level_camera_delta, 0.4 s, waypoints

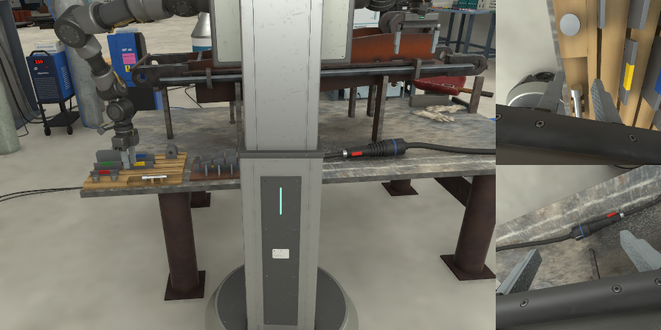R 569 215 1362, 0 100 0, -100 0 8, 110. L -468 587 1314, 0 100 0, 24 0 97, 38. Base. Camera 678, -1 42 91, 100 4 0

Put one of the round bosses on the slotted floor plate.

R500500500 L433524490501466500500 B500500500
